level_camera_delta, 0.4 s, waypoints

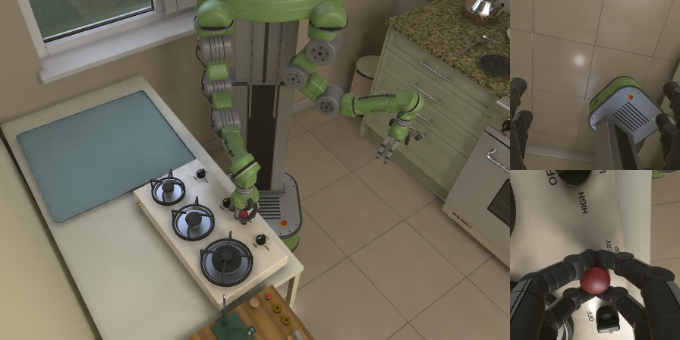R 3 1322 948, 0 100 0, 88 0 47, 0, tips 19 -4 146, 18 7 145, -18 5 145, -18 -5 145. L 604 1342 1307, 0 100 1, -72 0 -70, 126, tips 18 74 147, 18 -74 147, -18 -74 147, -18 74 147. Base. Camera 2235, 2 75 66, 100 -3 0

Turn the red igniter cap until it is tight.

R500497500500600500500t499511495i500484492m500486493r500514492 L500500500499501499500 B500500500
